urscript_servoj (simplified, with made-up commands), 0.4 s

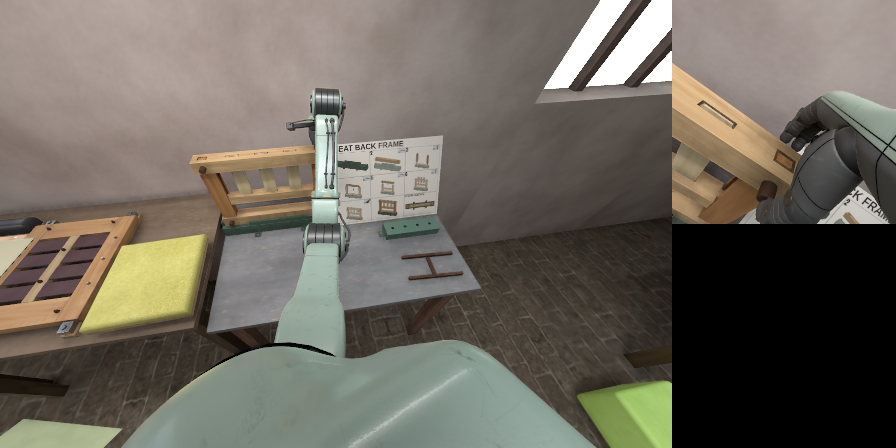R joints 41 56 80 7 -93 -7, 689 -467 384, 10 -6 -99, 85 -51 12, 79, tips 20 7 148, 28 105 150, 6 105 150, -16 106 146. Torso joints 668. Base. Head -40 50. Camera 89 -50 833, 49 -41 -77, -64 -77 0
servoj([0.7119, 0.9788, 1.4024, 0.1191, -1.6228, -0.1258])
rq_move(80)
set_thumb([0.020, 0.007, 0.148])
set_index([0.028, 0.105, 0.150])
set_middle([0.006, 0.105, 0.150])
set_ring([-0.016, 0.106, 0.146])
set_torso([0.668])
set_base([0.000, 0.000, 0.0000])
set_head([-0.6983, 0.8721])

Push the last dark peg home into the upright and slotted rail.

servoj([0.7122, 1.0129, 1.3963, 0.1195, -1.6533, -0.1227])
rq_move(78)
set_thumb([0.020, 0.006, 0.148])
set_ring([-0.016, 0.105, 0.146])
set_head([-0.6964, 0.8722])
